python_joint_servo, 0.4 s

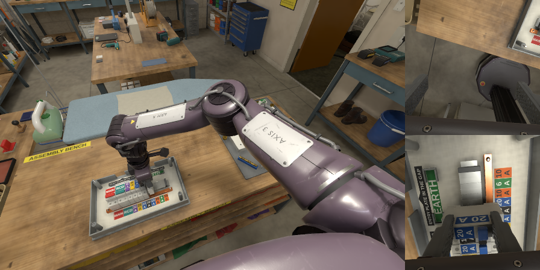R joints 87 -6 -115 61 -67 8 70, 503 59 965, 0 0 -100, -100 -1 0, 44. L joints 5 128 -7 117 -69 32 132, 367 432 1220, 0 0 -100, 22 -98 0, 110. Torso joints 884. Base. Head -21 49. Camera 129 -23 1592, 61 -23 -75, -35 -94 0
right.servo_j([1.511, -0.108, -2.004, 1.073, -1.162, 0.145, 1.216])
right.gripper.move(0.044)
left.servo_j([0.081, 2.234, -0.126, 2.048, -1.207, 0.566, 2.304])
left.gripper.move(0.110)
torso.move(0.884)
base.move(0.000, 0.000, 0.000)
head.move(-0.359, 0.850)

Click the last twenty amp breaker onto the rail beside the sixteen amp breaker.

right.servo_j([1.485, -0.140, -2.017, 1.022, -1.150, 0.147, 1.205])
right.gripper.move(0.034)
left.servo_j([0.081, 2.234, -0.127, 2.047, -1.207, 0.566, 2.303])
